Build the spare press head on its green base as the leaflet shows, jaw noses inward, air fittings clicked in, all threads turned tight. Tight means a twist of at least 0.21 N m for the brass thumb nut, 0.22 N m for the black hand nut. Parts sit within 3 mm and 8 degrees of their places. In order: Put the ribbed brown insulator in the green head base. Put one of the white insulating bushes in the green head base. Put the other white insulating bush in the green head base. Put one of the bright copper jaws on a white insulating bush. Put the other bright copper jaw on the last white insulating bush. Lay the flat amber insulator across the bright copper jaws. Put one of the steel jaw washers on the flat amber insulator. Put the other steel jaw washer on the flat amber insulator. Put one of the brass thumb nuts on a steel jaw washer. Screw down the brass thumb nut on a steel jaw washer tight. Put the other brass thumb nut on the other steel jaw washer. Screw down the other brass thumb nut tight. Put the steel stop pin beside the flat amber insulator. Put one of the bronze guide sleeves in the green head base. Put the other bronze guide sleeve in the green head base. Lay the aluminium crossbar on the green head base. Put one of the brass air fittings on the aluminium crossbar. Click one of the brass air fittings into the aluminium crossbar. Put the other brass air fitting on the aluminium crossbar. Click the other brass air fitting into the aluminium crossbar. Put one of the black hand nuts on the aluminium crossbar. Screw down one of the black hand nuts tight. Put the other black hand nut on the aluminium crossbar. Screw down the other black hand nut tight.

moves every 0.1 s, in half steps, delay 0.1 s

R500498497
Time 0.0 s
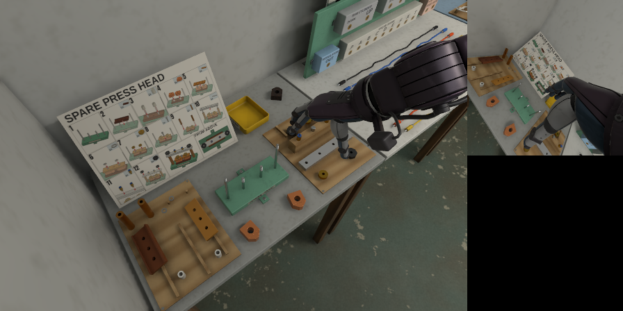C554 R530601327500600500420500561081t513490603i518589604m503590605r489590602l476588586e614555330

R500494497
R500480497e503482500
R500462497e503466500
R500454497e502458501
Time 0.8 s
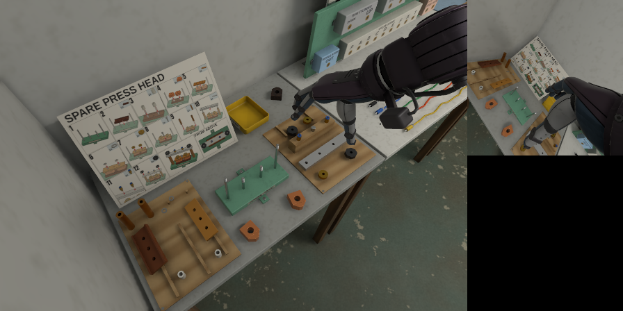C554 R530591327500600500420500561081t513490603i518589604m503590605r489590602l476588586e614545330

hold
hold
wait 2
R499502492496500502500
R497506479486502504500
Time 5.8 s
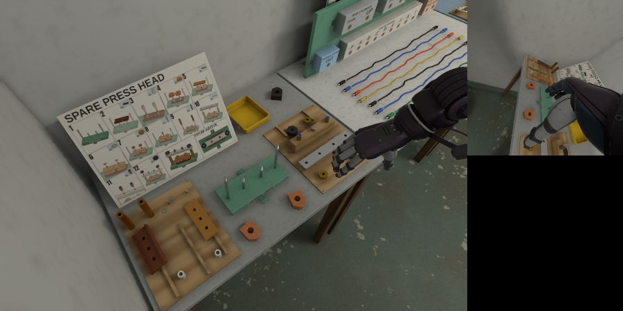C554 R556625326500600500401500490081t513490603i518589604m503590605r489590602l476588586e645584328

B524503517
B538504526
B549505534
B556506539
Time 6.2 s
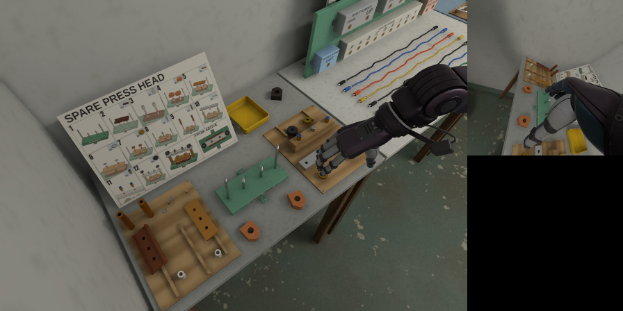C554 R545624328499600500401499485081t513490603i518589604m503590605r489590602l476588586e632584334

B561508542
B561508542
B558507540
B550506535
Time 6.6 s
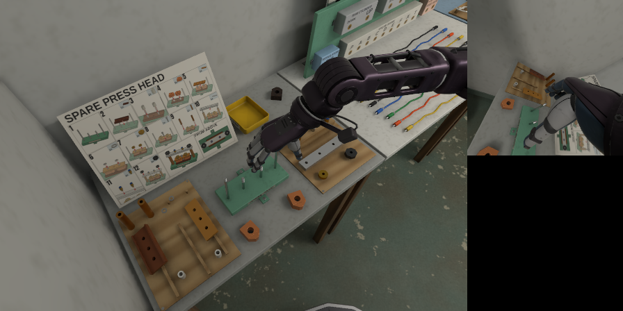C554 R509625332500600500403500474081t513490603i518589604m503590605r489590602l476588586e596584348

B540505528
R505498497500500500500 B528503519
R508496494 B514501510
hold
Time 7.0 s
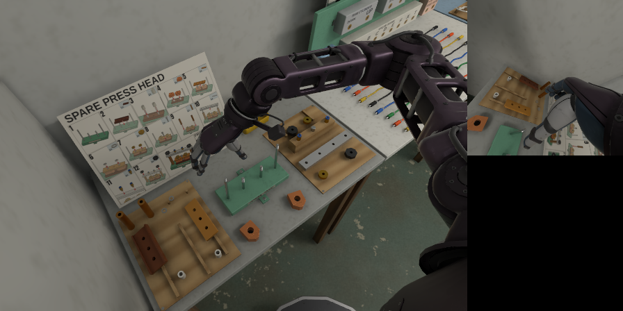C554 R483625332500600500406500466081t513490603i518589604m503590605r489590602l476588586e570584356

hold
R503498497
hold
hold
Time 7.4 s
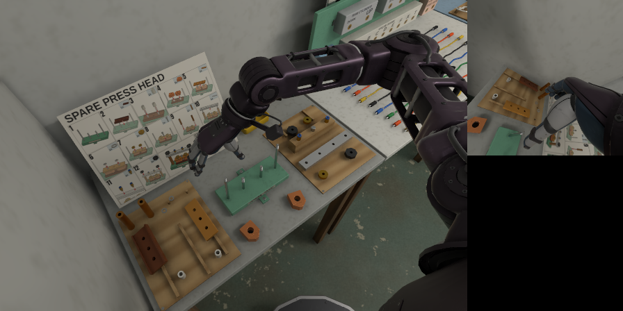C554 R483624332500600500406500465081t513490603i518589604m503590605r489590602l476588586e568584356

hold
hold
R500478497t500502501i500498501m500498500r500498500l500498501
R492464494501498498500t500512501i500488501m500488500r500488500l500491504
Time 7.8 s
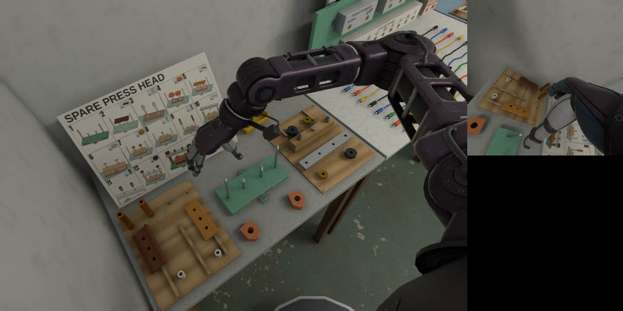C554 R482625332500600500406500465081t513490603i518589604m503590605r489590602l476588586e568584356

R465482479501494496500t500511501m500488500r500488500
R437520463504492493500t500506500i500496500m500495500r500496500
R419558454503490490500t500501500i500501500m500500499r500497500l500498501
R417582452506488489500t500508501i500496500m500497500
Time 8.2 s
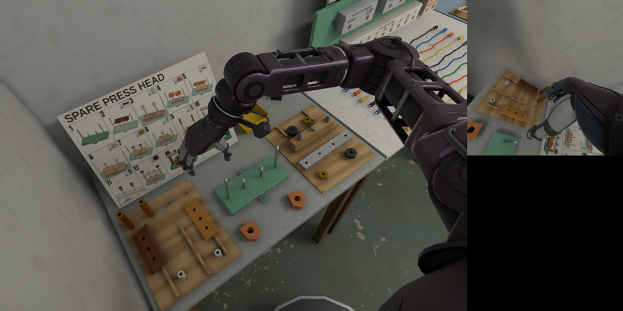C554 R476623329503600501407503462066t513500605i518578605m503579605r490579602l476579590e559588356

R419592454506488489500t500502500i500497500m500497500
R420594452508488491500t500510500i500497500
R419594451508488491500t500497500i500501500
R420594452506488492500t500497500l501498501
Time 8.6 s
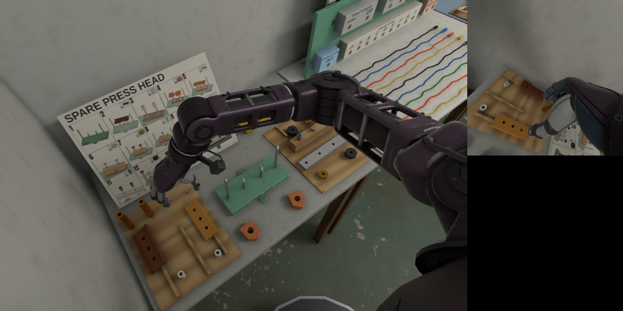C554 R460640320511599505412512455059t513505605i518576606m503577605r490577602l476579590e538600348

R420594452506488492500
R422594453506488492500l501499501
R425588456508488494500l500501500
R432582459508490494500
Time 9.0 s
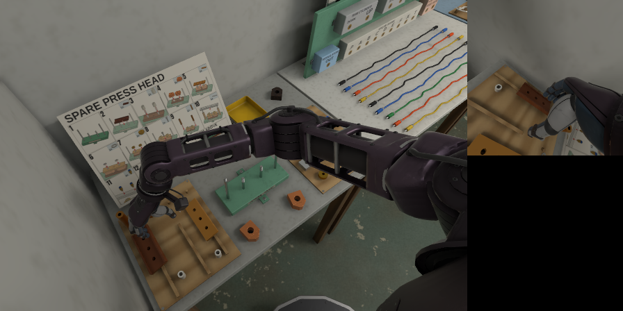C554 R443659311517598510417520448062t513503605i518577606m503577605r490577602l477577591e518608334

R452564470505492497500
R471544481504496498500
R488522493
R497508497
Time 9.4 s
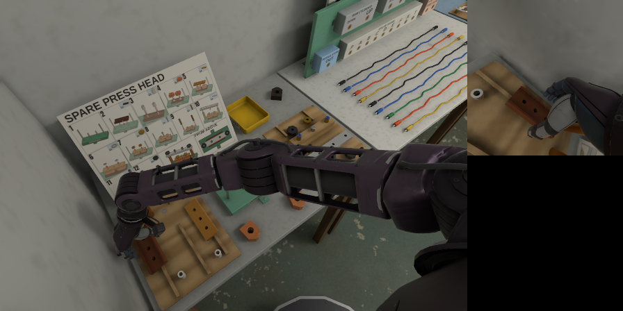C554 R433673305521597514421525444062t513502605i518577606m503577605r490577602l477578591e505610318

hold
hold
hold
R501502496
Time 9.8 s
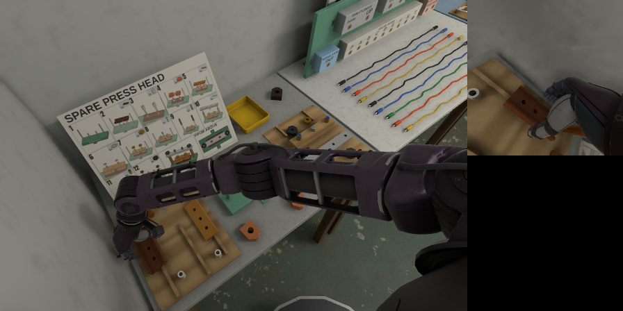C554 R432674305521597514421525444062t513502605i518577606m503577605r490577602l477578591e504610317

R500506497
R500510497
R500510497501500498500
R500510497
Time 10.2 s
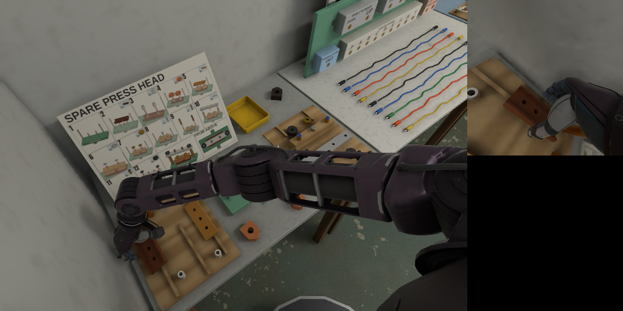C554 R432676305521597514421525444062t513502605i518577606m503577605r490577602l477578591e504610316

R500510497
R503510497
R504512498
R503512500
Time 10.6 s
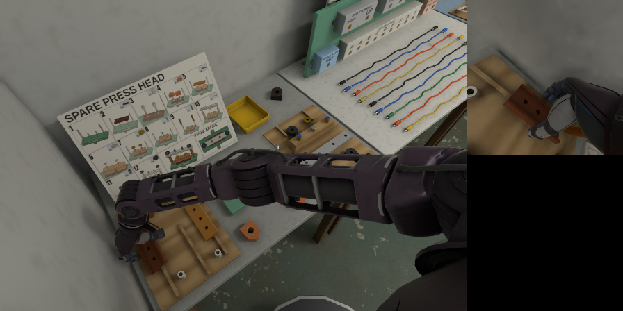C554 R432678305521597515421526444062t513502605i518577606m503577605r490577602l477578591e503611314

R503510500
R503510500500500500500
R501508498
R501506498
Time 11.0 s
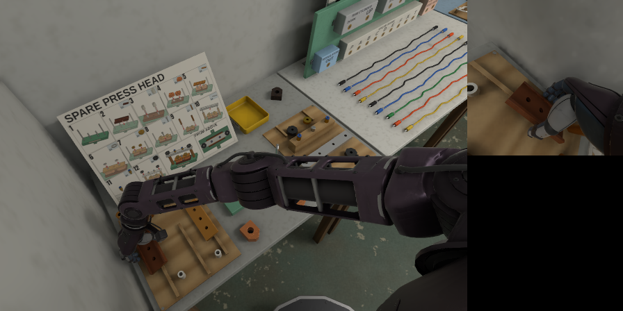C554 R432681305521597515421526444062t513502605i518577606m503577605r490577602l477578591e503611313

R501498498
hold
hold
hold
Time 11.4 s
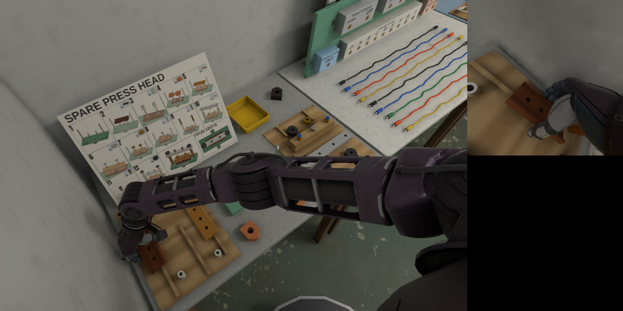C554 R432681305521597514421526444062t513502605i518577606m503577605r490577602l477578591e503612313

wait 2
R501502496t500503500i500496500m500495500r500495500l500496501
R501504496
R503506497i500496500m500495500r500495500l500494501
R503504500t500503500i500495500m500495500r500495500l500494500
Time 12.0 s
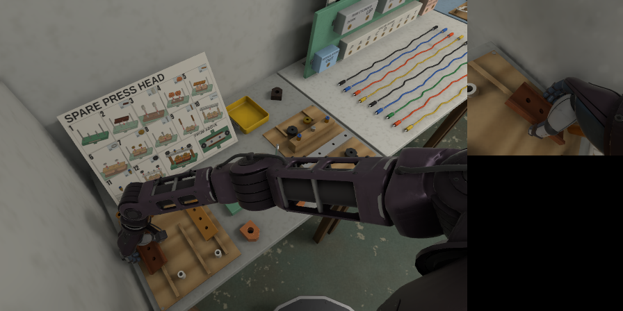C554 R432681305521597514421526444056t513505605i518575605m503572605r490573602l477574592e503612312

Rm500495500r500495500l500495500
Rt500503500i500495500m500495500r500495500l500496500
Rt500498500i500495500m500501500r500495500l500495500
Ri500495500m500501500r500501500l500495500
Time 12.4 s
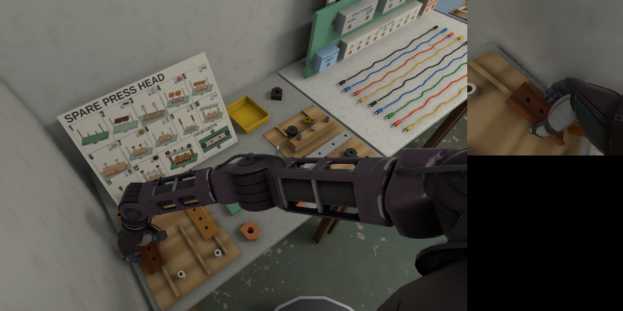C554 R432681305521597514421525444051t513506605i517570605m503568605r490568602l477568592e503612312

Ri500495500r500501500l500495500
Rt500499500i501500500r500499500l500499500
Rt500506500i500497500m500498500r500499500l500502500
Rt500514499i500494499m500496499r500498500
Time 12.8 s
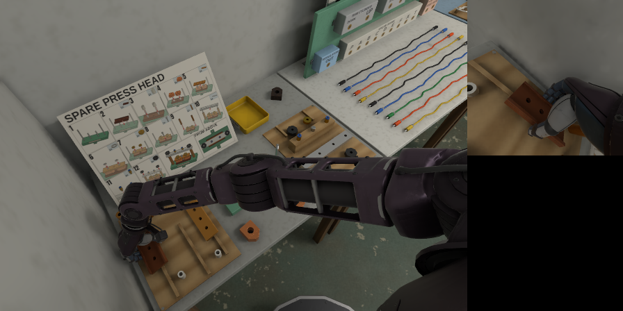C554 R432681305521597515421526444052t513504605i518568605m503569605r490568602l477563592e503612312

Rt501519498i499491499m500495499r500497499
Rt501516499i500490499
Rt501518498i500487498m500493499l500497500
Rt500518498
R501496498
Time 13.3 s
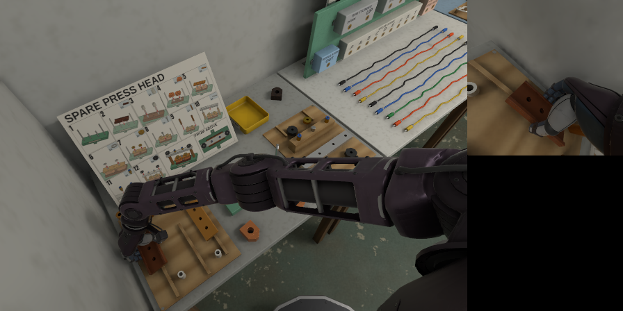C554 R432681305521597515421526444047t514507605i518567605m503567605r489567602l477565592e503612312

R501476498
R503448500500502500500
R512412507499508502500
R526390516497516503500
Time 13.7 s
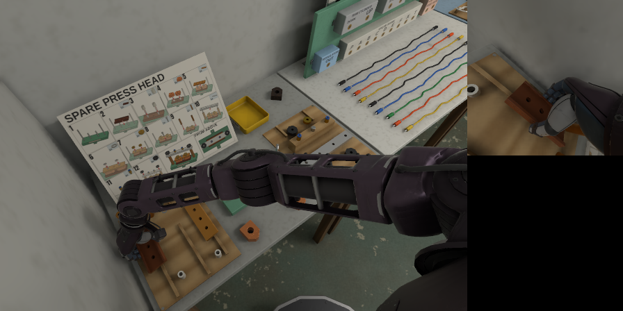C554 R432677305522597515421526445047t513507605i518567605m503567605r489567602l477562592e504611316

R547390531496528505500
R565404544495540506500
R577430554495548509500
R582452558495552512500
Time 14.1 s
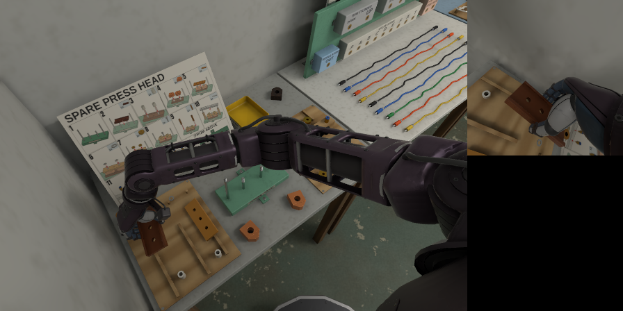C554 R441656311520598509411522460047t513507605i518566605m503566605r489567602l477562592e517607333

R585470557495554512500
R585478557497554510500e606486551
R583480556500554510500
R585480557501554511500
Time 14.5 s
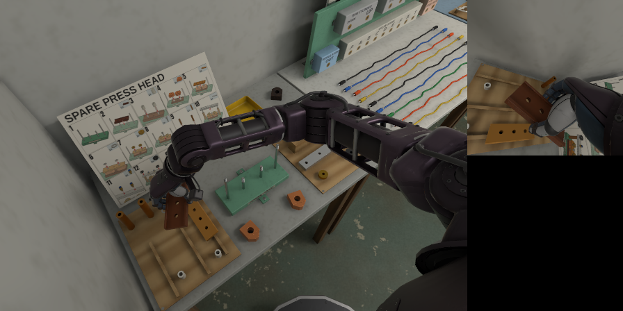C554 R458649323513599500401513495047t513507605i518566605m503566605r489567602l477562592e539606346

R583480556501554511500
R585480557503554513500
R583482556504554511500
R583484556505554509500
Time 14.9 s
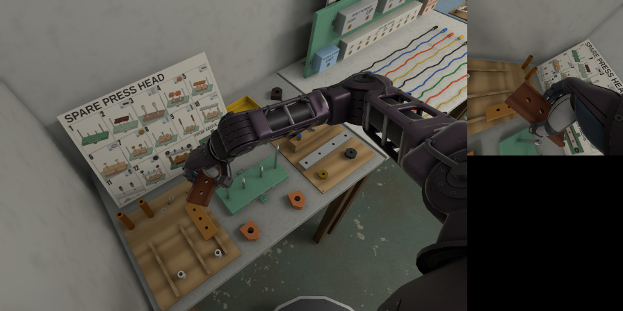C554 R475645335503600498406504533047t513507605i518566605m503566605r489567602l477562592e559601352

R581496556508552509500
R579512555508552509500t499519498
R568538546508544506500
R552558535505534504500
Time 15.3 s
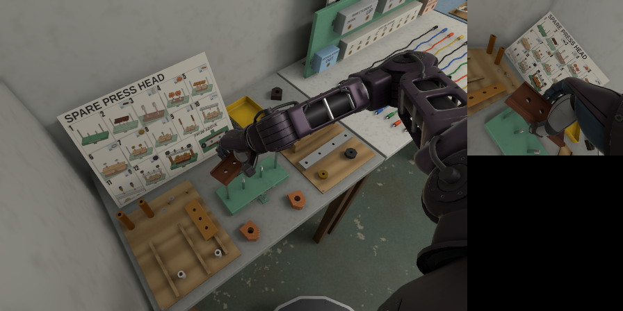C554 R492644347496600503424495565047t513507605i518566605m503566605r489567602l477562592e575591353

R533570522503524503500
R520570514503514503500
R510564503503506500500
R506550499
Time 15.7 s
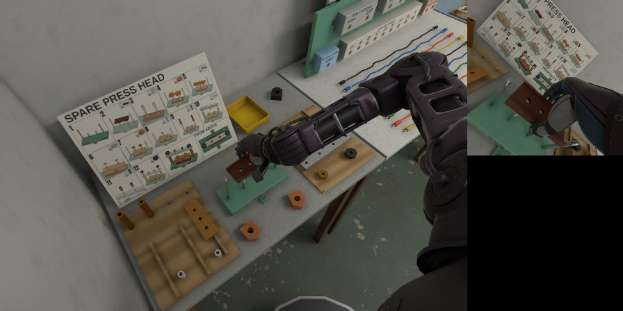C554 R500657353494600506438491578047t512507605i518566605m503566605r489567602l477562592e578593352

R501528498
hold
R500500497
hold
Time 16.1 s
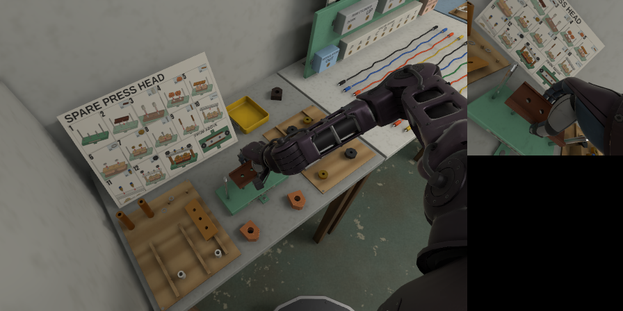C554 R500664353494600507438491578047t512507605i518566605m503566605r489567602l477562592e578597351

hold
R498500499499502502500
R498500499497504503500
R501502498497504503500
R501506498
R500508500
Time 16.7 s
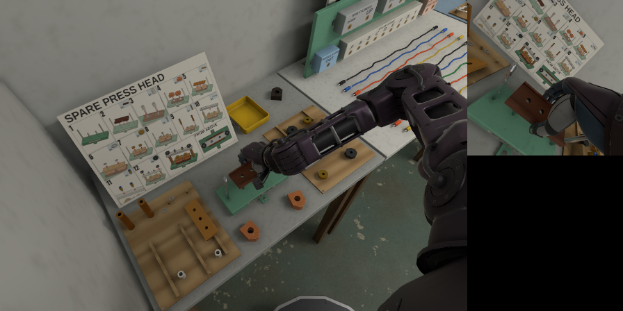C554 R500664353493600506440491580047t512507605i518566605m503566605r489567602l477562592e578597350

R498510499
R500510497e496500502
R500510497
R498506499
